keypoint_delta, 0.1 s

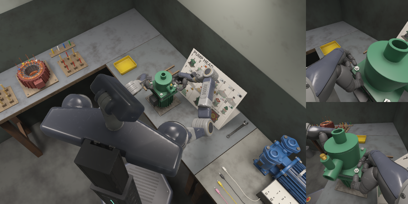R 87 1294 884, -58 73 -35, -52 -1 85, 11, tips 17 29 106, 17 65 108, 7 43 74, -10 40 66, -22 39 60. L -47 1295 909, 56 82 14, 23 1 -97, 10, tips 18 -29 106, 17 -65 108, 6 -43 74, -10 -40 66, -22 -39 60. Base. Camera 1466, -3 86 52, 100 3 0

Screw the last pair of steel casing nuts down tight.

R499502500503500496499500503t499499500i500500500m500500500l500500500 L501501500501501496499501505t499501501i500499501m500500500r500500500l500500500 B500500500
